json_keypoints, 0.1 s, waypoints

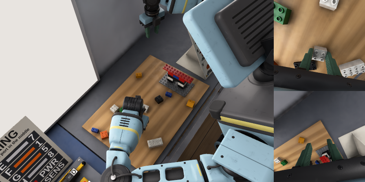R 663 -180 935, 0 0 -100, -33 -94 0, 41. L 472 216 753, -1 0 -100, -97 -24 0, 34. Base. Camera 153 535 1741, 37 -41 -83, -79 -61 -6
{"right": {"points": [662.5, -180.3, 1055.3, 672.7, -151.1, 935.4, 652.5, -208.5, 935.2]}, "left": {"points": [472.4, 215.3, 872.8, 445.7, 209.4, 752.9, 497.8, 222.3, 752.7]}, "base": [0.0, 0.0, 0.000]}

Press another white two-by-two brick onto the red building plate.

{"right": {"points": [662.8, -180.0, 1055.8, 672.7, -150.9, 935.9, 652.8, -208.4, 935.7]}, "left": {"points": [471.9, 215.1, 872.9, 461.4, 213.3, 752.9, 481.4, 218.1, 752.8]}, "base": [-0.6, 0.2, 0.000]}
